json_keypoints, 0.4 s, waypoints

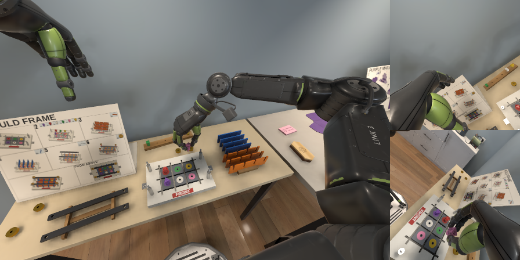R 413 -94 182, 0 -1 -100, -4 100 -1, 11, tips 15 32 124, 24 58 125, 6 59 125, -10 42 56, -22 41 51. L 443 127 424, 0 0 -100, -100 0 0, 96, tips 15 12 123, 21 -106 124, 4 -106 125, -13 -107 122, -28 -104 102. Base. Camera 102 -25 544, 70 -22 -68, -29 -96 0
{"right": {"points": [412.8, -93.7, 301.8, 413.5, -110.1, 181.9, 412.1, -78.8, 181.7], "thumb": [14.7, 32.4, 123.9], "index": [23.9, 58.3, 125.3], "middle": [5.7, 59.2, 124.9], "ring": [-10.4, 42.4, 55.8], "little": [-21.9, 41.4, 50.6]}, "left": {"points": [443.3, 127.2, 543.9, 385.0, 127.1, 424.1, 501.0, 127.3, 423.8], "thumb": [15.1, 12.0, 123.1], "index": [21.1, -105.7, 124.2], "middle": [4.0, -106.2, 125.3], "ring": [-12.5, -106.9, 121.5], "little": [-28.1, -104.4, 102.2]}, "base": [0.0, 0.0, 0.000]}

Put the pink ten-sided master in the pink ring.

{"right": {"points": [380.0, -97.9, 221.0, 380.9, -108.5, 101.0, 377.6, -88.8, 100.9], "thumb": [15.7, 38.4, 121.9], "index": [22.9, 54.3, 124.3], "middle": [5.7, 55.8, 123.9], "ring": [-10.4, 43.4, 55.8], "little": [-21.4, 41.4, 50.5]}, "left": {"points": [443.7, 126.9, 543.9, 385.4, 127.0, 424.0, 501.4, 127.2, 423.8]}, "base": [0.0, -0.1, 0.000]}
